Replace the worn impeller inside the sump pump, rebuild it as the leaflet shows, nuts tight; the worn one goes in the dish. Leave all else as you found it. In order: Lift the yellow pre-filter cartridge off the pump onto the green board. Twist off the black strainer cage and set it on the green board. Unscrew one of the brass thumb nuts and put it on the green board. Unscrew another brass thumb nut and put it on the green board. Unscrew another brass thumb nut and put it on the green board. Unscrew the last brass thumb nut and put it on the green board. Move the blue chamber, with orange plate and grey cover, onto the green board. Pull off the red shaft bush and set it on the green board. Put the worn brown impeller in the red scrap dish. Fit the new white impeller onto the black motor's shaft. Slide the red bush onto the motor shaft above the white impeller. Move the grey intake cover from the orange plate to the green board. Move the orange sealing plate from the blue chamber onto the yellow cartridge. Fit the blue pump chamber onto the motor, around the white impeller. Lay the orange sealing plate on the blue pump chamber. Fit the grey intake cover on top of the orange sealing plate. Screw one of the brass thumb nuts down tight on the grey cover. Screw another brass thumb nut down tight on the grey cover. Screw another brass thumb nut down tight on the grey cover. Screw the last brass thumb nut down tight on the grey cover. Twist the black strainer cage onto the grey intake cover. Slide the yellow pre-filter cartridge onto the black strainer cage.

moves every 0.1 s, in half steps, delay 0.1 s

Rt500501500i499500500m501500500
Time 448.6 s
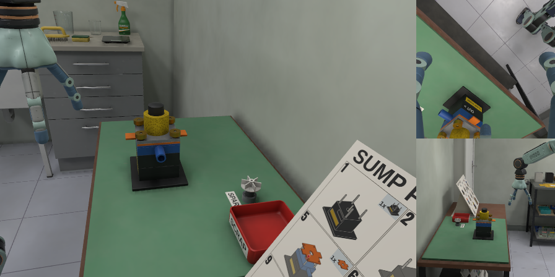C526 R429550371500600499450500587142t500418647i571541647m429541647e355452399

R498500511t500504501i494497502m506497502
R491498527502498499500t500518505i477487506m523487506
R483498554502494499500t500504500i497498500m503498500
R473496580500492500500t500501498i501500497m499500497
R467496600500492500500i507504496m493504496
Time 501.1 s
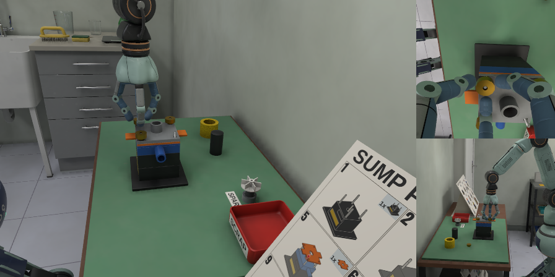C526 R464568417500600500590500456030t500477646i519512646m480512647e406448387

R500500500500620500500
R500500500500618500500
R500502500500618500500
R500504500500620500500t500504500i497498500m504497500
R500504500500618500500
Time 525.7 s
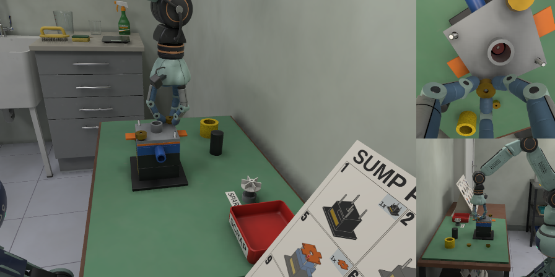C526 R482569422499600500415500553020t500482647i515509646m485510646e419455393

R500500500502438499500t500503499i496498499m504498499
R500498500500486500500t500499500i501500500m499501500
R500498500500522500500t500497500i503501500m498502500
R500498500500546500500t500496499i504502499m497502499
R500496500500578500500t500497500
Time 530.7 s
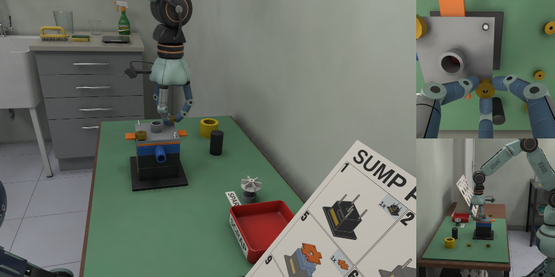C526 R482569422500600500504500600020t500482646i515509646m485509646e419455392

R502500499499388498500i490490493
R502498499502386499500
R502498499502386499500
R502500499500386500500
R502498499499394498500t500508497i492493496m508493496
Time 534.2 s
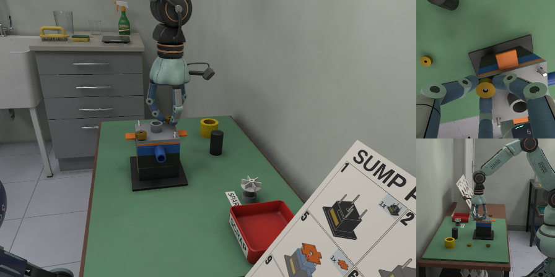C526 R482569422500600500446500416023t500480647i516509647m483510647e419455393

R500500500500492500500t500510496i491495495m510494495
R502500499500452500500
R501498497502410499500
R499498498502392499500m511495495
R500500500500386500500t500510496i491493495m513495494
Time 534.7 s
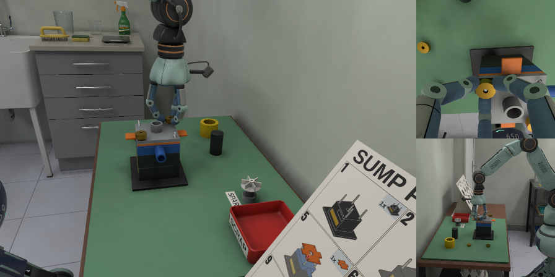C526 R482569422500600500488500401020t500482647i515509646m483508646e419455392

R500500500500386500500t500511495i489492494m514495494
R502498499502386499500t500512495i488492494
R502498499502386499500m514494493
R502500499500386500500
R502500499500386500500i488492493
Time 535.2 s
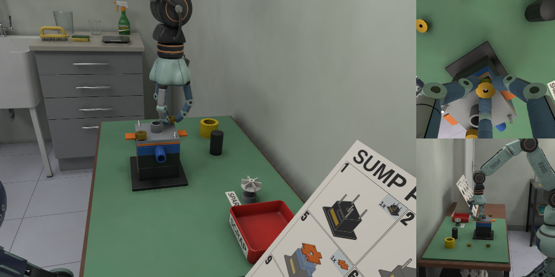C526 R482569422500600500575500434020t500482647i515509646m484509646e419455392

R502498499502386499500
R500498500502388499500
R500500500499386498500
R500500500499386498500
R500498500500386500500
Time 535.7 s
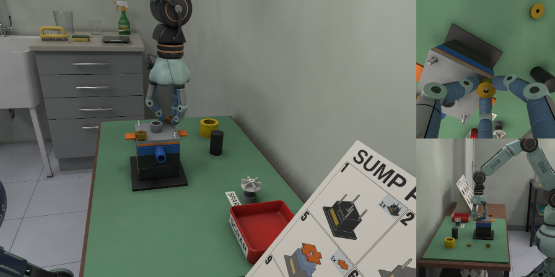C526 R482569422500600499590500544020t500483647i516509646m485509646e419455392

R502498499500386500500
R500500500500386500500
R500500500500386500500
R500498500500386500500
R500498500500388500500
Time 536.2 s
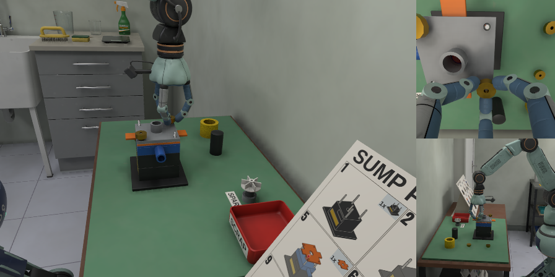C526 R482569422500600499515501599020t500483647i516509646m485509646e419455392

R500500500502386499500t500510495i488490493m514494494
R500500500502386499500
R500498500500386500500
R500498500500386500500
R499500498500394500500t500508497i490493495m510495495
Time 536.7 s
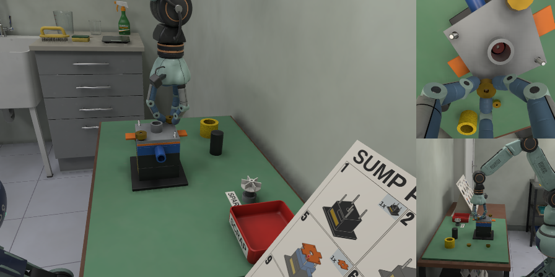C526 R482569422500600500415500553020t500483646i516509646m485509647e419455392

R499498498500438500500t500503499i497498499m503498499
R499498498500488500500t500499500i501501500m499501500
R499498498500522500500t500497500i503501500m498502500
R499498498500546500500t500496500i504502500m497502500
R500496500500578500500
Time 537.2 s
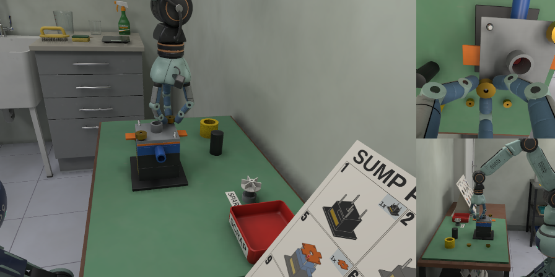C526 R482568422500600500403500524024t500481647i517510646m482510647e419455392

R500494500500604500500i501501500
R500496500498614501500
R500500500498618501500
R501502502500620500500
R500500500500618500500
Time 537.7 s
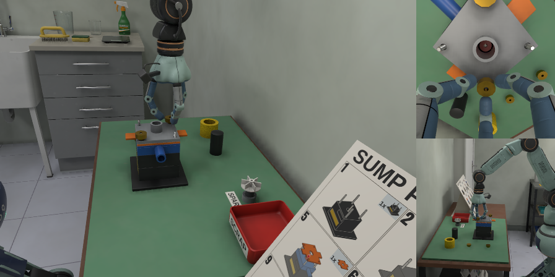C526 R482567422500600500473500596029t500478647i520511646m480512647e418455392

R500500500501618502500
R500500500501618502500i501500500
R500500500498618501500
R500500500498618501500
R500500500500618500500
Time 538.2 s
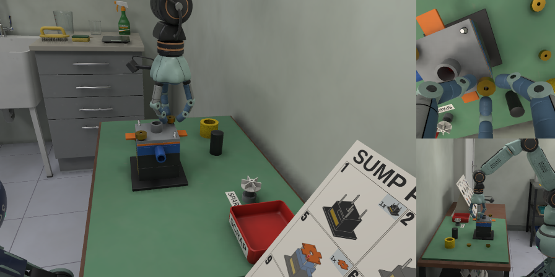C526 R482567422500600500566501575030t500478647i520511646m480512647e418455392

R500500500500618500500
R500500500500618500500
R500500500500618500500
R500500500500618500500
R500500500500618500500t500499499
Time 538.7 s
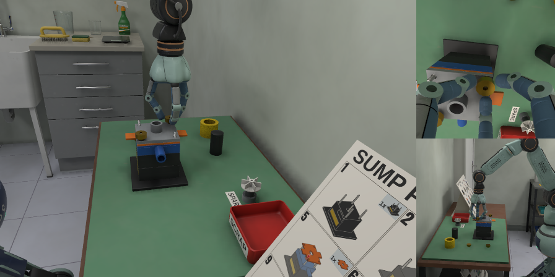C526 R482567422500600500593500462030t500478647i520511646m480512647e418455392

R500500500500616500500
R500500500500618500500t500499500
R500502500501618502500
R500502500501618502500t500504500i496498500m505497499
R500504500498618501500t500505500
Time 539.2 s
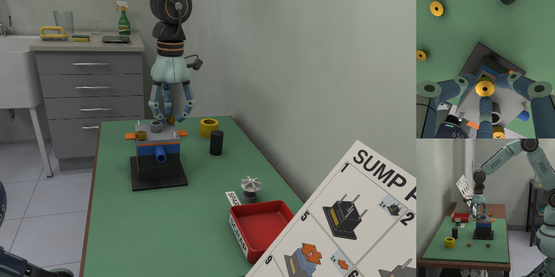C526 R482568422500600500508500400030t500477647i520511646m480512647e418455392

R500506500498610501500t500505500i496498500m505497500
R500504500500568500500t500499500i496498500m500499500
R500500500500524500500t500499500i496498500m499500500
R500500500t500505498i495498498m506496497
Rt500509497i491496495m510494495
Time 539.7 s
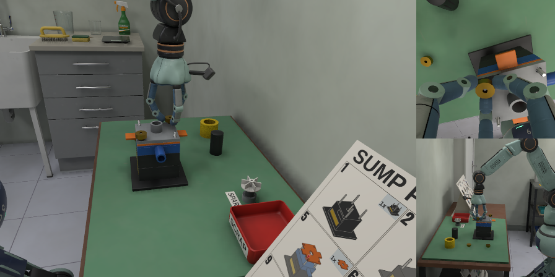C526 R482568422500600500446500416024t500479647i516509647m483510647e419455392

R500500500500492500500t500506498i494497497m508495497
R500500500500452500500t500506498i493497496m508495496
R498500501500410500500t500507497i492496496m510494495
R498500501500390500500i491495496m511494495
R500500500502388499500t500508496i490494495m512494494
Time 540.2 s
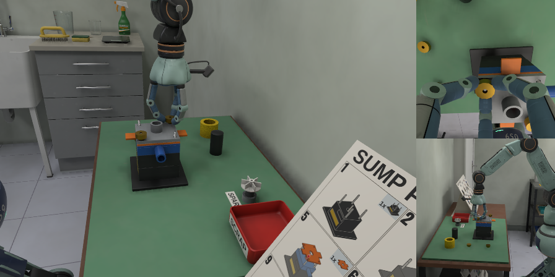C526 R482569422499600500489500401020t500482646i515509646m484509646e419455393

R499500498502388499500t500509496i489494494m513493493
R499498498500386500500t500510495i487493493m515492492
R499498498500386500500m514492493
R499500498500386500500
R499498498502386499500t500510496
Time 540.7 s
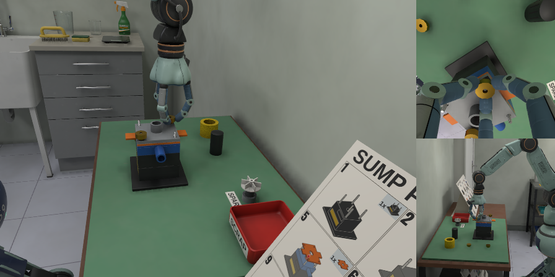C526 R482569422500600500582500443020t500482646i516508646m485509646e419455392

R499498498502388499500
R499500498500386500500
R501500497500386500500
R501498497500386500500
R501498497500386500500
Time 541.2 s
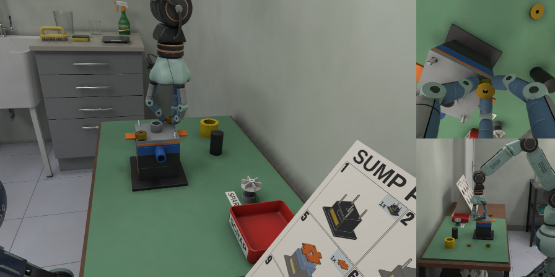C526 R482568422499600500590501544019t500482646i516508646m485509646e419455392

R502500499502386499500
R502500499502386499500
R502498499499388498500
R502498499499386498500
R502500499502386499500
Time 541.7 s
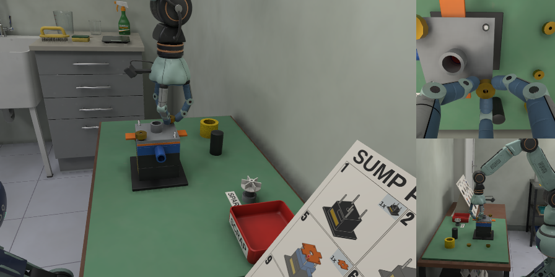C526 R482568422500600500515500599019t500483646i516508646m485510646e419455392

R502500499502386499500i487495493
R502500499500386500500
R500500500500386500500
R500500500500386500500
R500498500500394500500
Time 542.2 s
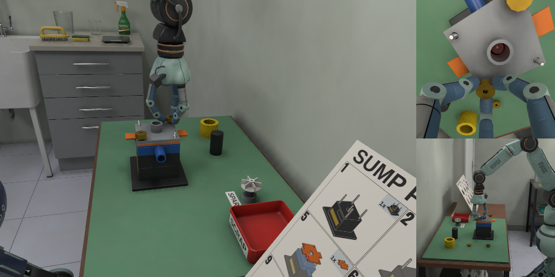C526 R482568422499600500421500561019t500483646i515508646m485510647e419455392

R500496500500434500500
R500494500
Rt500508496i490496495m513493493
Rt500507497i492497497m511495495
hold
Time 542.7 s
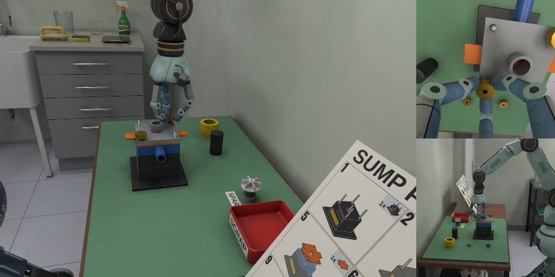C526 R482567422499600500401499515020t500483646i515509646m484510647e418455392

Rm511494494
R500498500
R500490500
R500480500
R500470500
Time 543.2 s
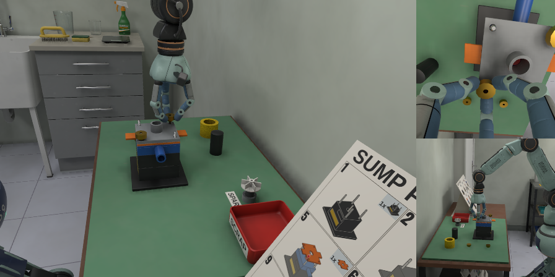C526 R482567422499600500401499515020t500483646i516509646m485510646e418455392

R499464503500502500500
R495470515500518500500
R490484528500538500500
R486506540500566500500
R483524547500590500500i490497496m511493494
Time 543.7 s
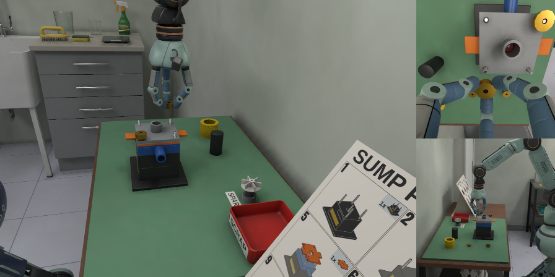C526 R481560426500600500406500535020t500483646i516509646m485510646e415453392

R482536550500600500500t500508497i488496495m513492494
R483542547500602500500t500509496i487495494m514491493
R484546541501602502500t500510496i486495494m515491492
R485548539501604502500i487495494
R486548540500604500500
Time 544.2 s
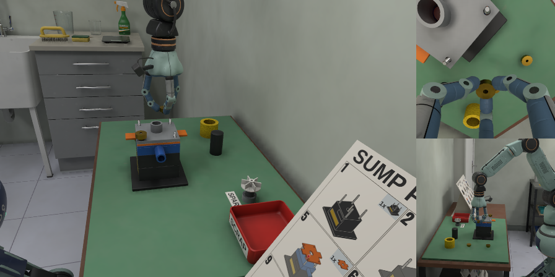C526 R476569437500600500464500593020t500483646i515509646m484510647e418456398

R487548539500604500500
R486550538500604500500
R487550535500602500500
R487550535500602500500
R487552535501598502500
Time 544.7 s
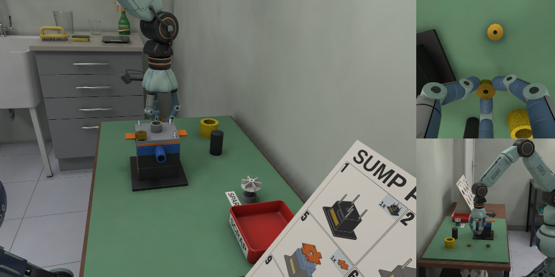C526 R473583447500600499557501582020t500483646i515509646m484510647e423462406

R490554528500578500500
R493552522500554500500
R494542513502528499500
R498530504
R499516498t501508496i490496495m514493493
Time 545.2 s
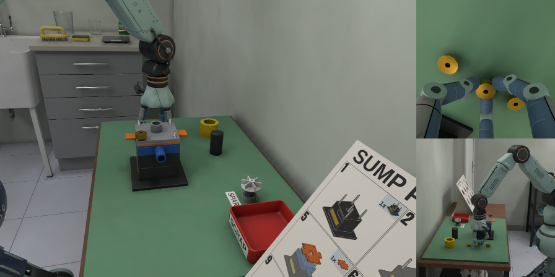C526 R470597454500600500594500533020t500483646i515509646m484510647e428471415

Rt500506497i492497496m512494494
Rt501507497i490497496m513494494
Rt501508496i488495495m514492493
Rt500507497i490496496m511494494
Rt500502499i497499499m504498498
R502502499t500499500i501501500m499500500
Rt500497500i503502500m497501500
Rt500495500i504503500m496503500
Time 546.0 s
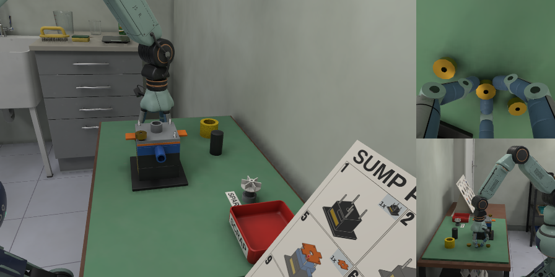C526 R470598454500600500594500533023t500481646i517510646m483511646e428471415

Rt500493500i506503500m494503500
Ri504502500m493502500
Rm494502501
Rm495501501
Rm498500501
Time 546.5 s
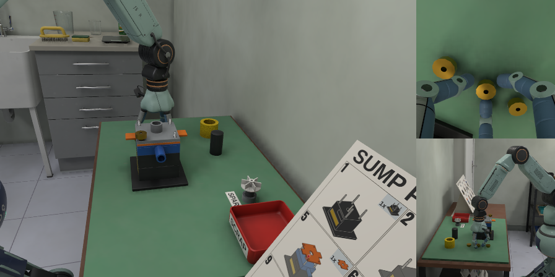C526 R470598454500600500594500534036t500474646i522513646m477513646e429471415

Rt500500501
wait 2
R500476500m499500501
R501452497500504500500t500499500i501500501
R499438484500518500500
R498434468498538501500i501500500m501500499
R498432453498566501500
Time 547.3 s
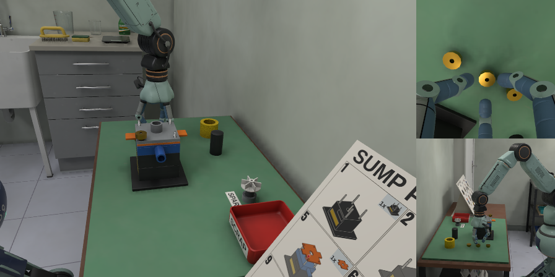C526 R470588452500600500597500524038t500474647i523513647m476513647e423464409

R497434444500590500500
R499436439500600500500
R497440437498602501500
R498442435499604503500
R498446435498602501500
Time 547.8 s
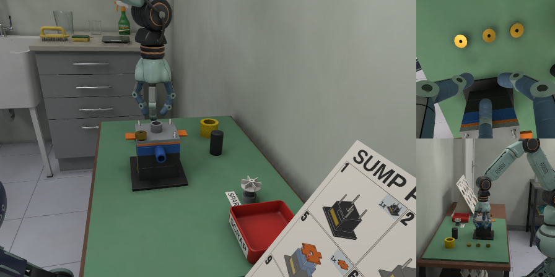C526 R469570436500600500581500442037t500474647i523513646m477513646e413453395

R500460438498604501500
R499476439498604501500
R499488432498604501500
R498494420498602501500
R497498411498602501500
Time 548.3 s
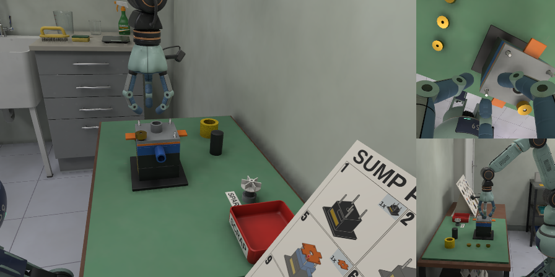C526 R469562420500600500507500400037t500474647i523513646m477513646e407449388

R497498414497596499500
R498498427497576499500
R500500448500552500500
R500500474500526500500
R499500491
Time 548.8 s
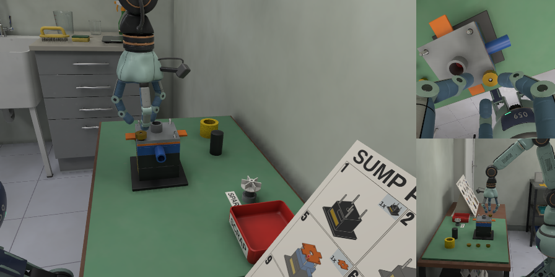C526 R469562400500600501435500424037t500474647i523513646m477513646e402446382

R500500500497500499500
R500500500
hold
R500504500t500501500
R498522501i499500500m501499500
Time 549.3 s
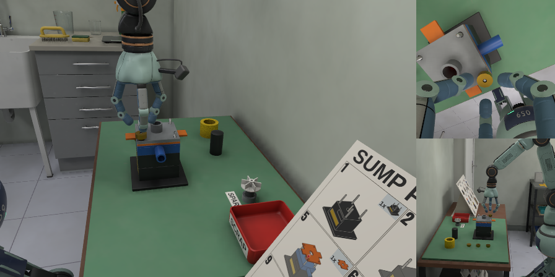C526 R469562398500600500432500426037t500474647i523513646m477513646e402446382

R497540502t500506500i496498500m504498500
R497534502
R498520501t500506500i496498500m504498500
R500508500t500506500i496498500m504498500
Rt500506499i496498500m504498500
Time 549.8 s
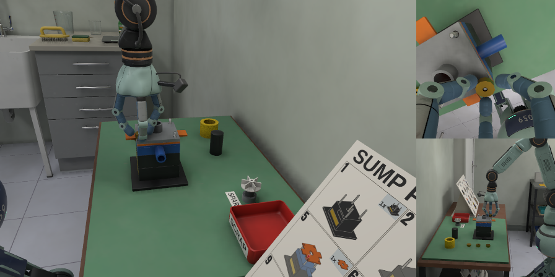C526 R468569399500600500432500426028t500480647i519511646m481511646e406448383

Rt500500499i496498500m504498500
Ri496497500m504497500
Rt500505498i497498498m503498498
Rt500511497i492496496m507496496
R500502500500492500500t500514495i488493493m512493493
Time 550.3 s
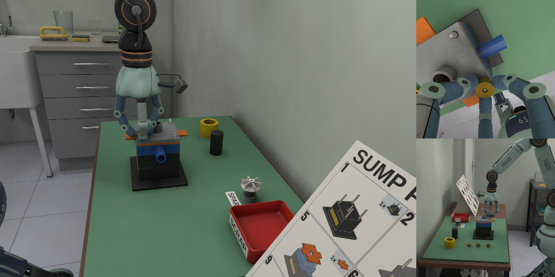C526 R468569399500600500432500426021t500482647i516509646m484509646e406448383

R500500500500452500500i487493493m513493493
R499500498500410500500m513492493
R499500498500390500500i489493494
R499500498500386500500
R499500498500386500500
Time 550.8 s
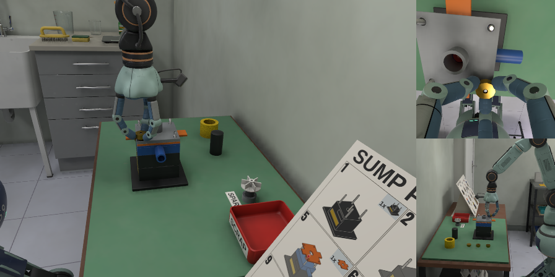C526 R468569399500600500502500400020t500483647i515509646m484509646e406448383

R499500498500384500500
R499500498500386500500
R499500498500384500500
R499500498500386500500
R501500497500386500500
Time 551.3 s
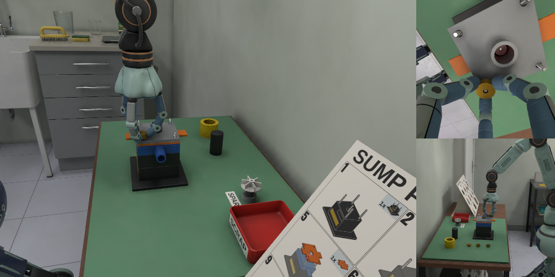C526 R468569399500600500589500455020t500483647i515509646m484509646e406448383

R501500497500386500500
R501500497500384500500
R501500497500384500500
R502500499502386499500
R502500499501386497500
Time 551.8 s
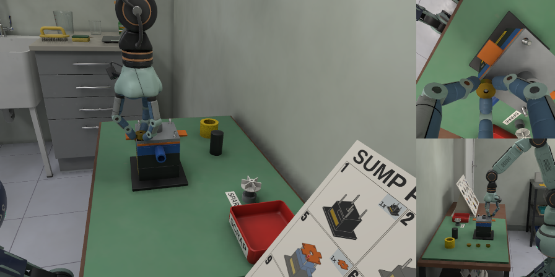C526 R468569399499600500588501547020t500483647i516509646m484509646e406448383

R502500499499386498500
R502500499500386500500
R502500499500386500500
R502500499502386499500
R501500502502386499500
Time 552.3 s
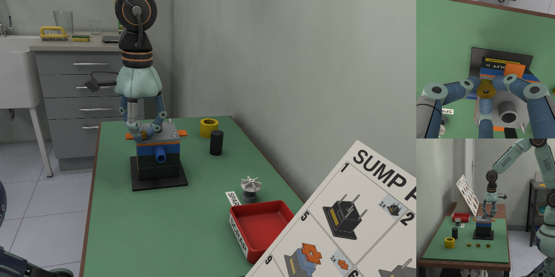C526 R468569399499600500490500600020t500483647i516509646m484510646e406448383

R501500502500386500500
R501500502499386498500
R500500500501386497500
R500500500502394499500t500509496i491494495m509493495
R500500500500438500500t500503499i497498499m503498499
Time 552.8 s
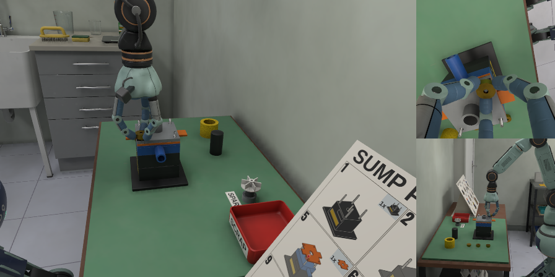C526 R468569399500600500409500542020t500483647i516509646m484509646e406448383

R500498500500488500500t500499500i501500500m499501500
R498498501500524500500t500497500i503501500m498502500
R498498501500546500500t500496500i504502500m497502500
R500496500498576501500
R500494500499602503500t500497500i501501500m499500500
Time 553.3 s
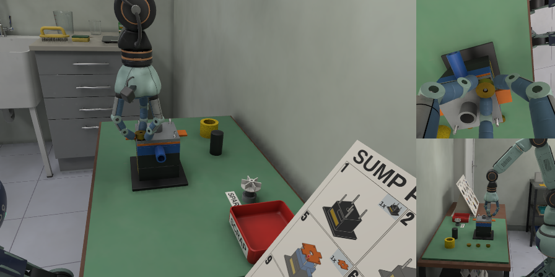C526 R468568399500600500418500557027t500479647i519511646m481512646e406448383

R501496502500616500500
R500500500500620500500
R500500500500618500500
R500500500500618500500
R500500500500618500500m499500500
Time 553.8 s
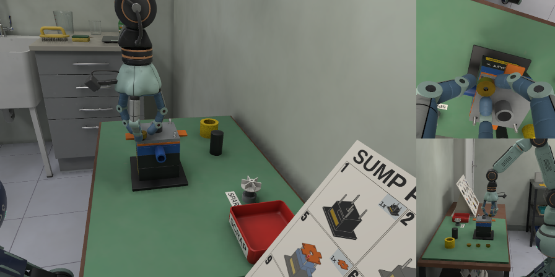C526 R468568399500600500512500599030t500477647i520511646m481511646e406448383

R500500500501618502500
R500500500501618502500
R500500500500620500500
R500500500498618501500
R500500500500618500500
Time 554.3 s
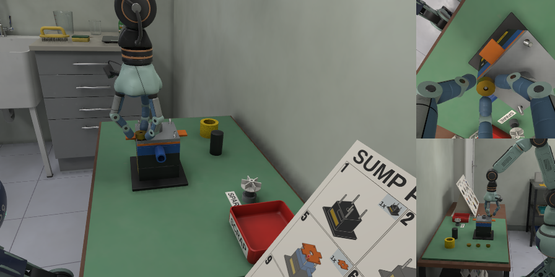C526 R468568399500600500594500533030t500477647i520511646m480511646e405448383

R500500500500618500500
R500500500500618500500
R500500500500616500500
R500500500500618500500
R500500500501618502500
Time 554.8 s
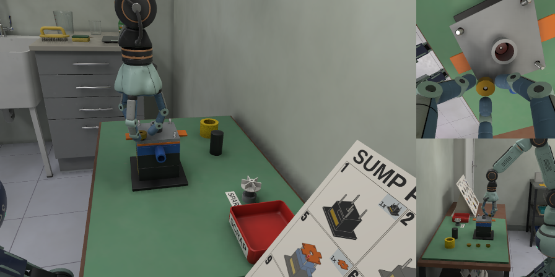C526 R468568399500600500571500430030t500477647i520511646m480511646e406448383

R500500500501618502500
R500502500500618500500
R500504500498620501500t500506499i496498500m504498500
R500504500498620501500
R500504500500610500500t500505500i496498500m504498500
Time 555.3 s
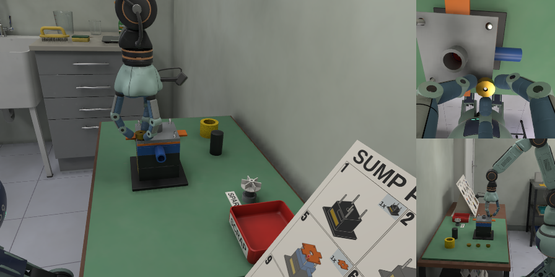C526 R468568399499600500458500409024t500481646i517510646m482510647e406448383

R500504500500568500500t500499500i496498500m504498500
Rt500502499i497498499m503498499
R500500500500504500500t500507497i493496496m507495496
R500500500t500509496i491495495m509493495
R500500500500492500500
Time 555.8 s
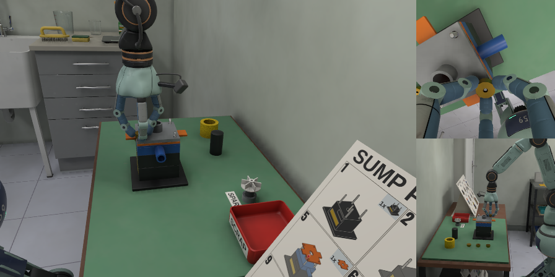C526 R468569399500600500433500426021t500482646i516509646m484510646e406448383

R500500500500452500500
R500500500499410498500
R500500500499390498500i492494496m509494495
R500500500500386500500t500509496i491493495m511493494
R500500500500386500500t500510495i490492494m512493493
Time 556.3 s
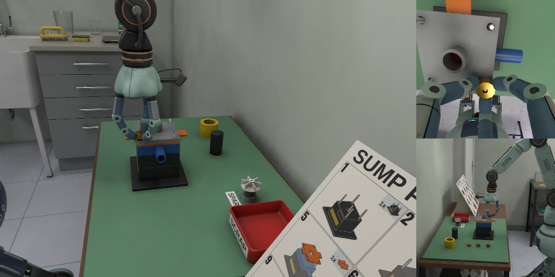C526 R468569399500600499504499400020t500482646i515510646m484509646e406448383

R500500500500388500500
R500498500500386500500i490492494
R500498500500386500500
R499500498502388499500i490491494
R499498498501386502500
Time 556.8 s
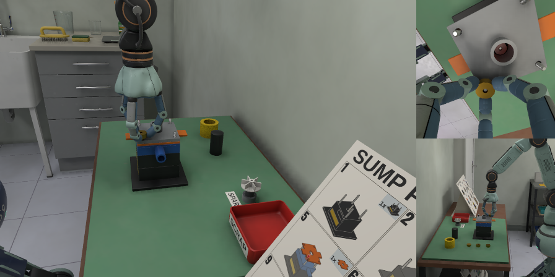C526 R468569399500600500589500454020t500482646i515509646m484509646e406448383

R500498500500384500500
R500500500500386500500
R499498498500386500500
R500498500500386500500
R499500498500386500500
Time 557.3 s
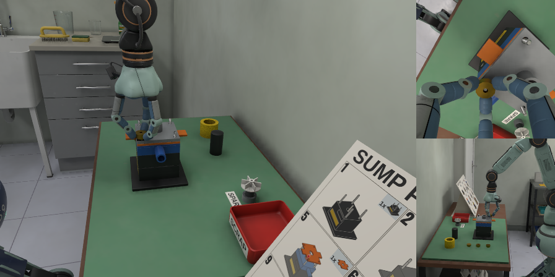C526 R468569399500600500583500556020t500482646i515509646m484509646e406448383

R499498498500386500500
R499498498500388500500m511492494
R500500500502386499500
R499498498502386499500
R499498498500386500500
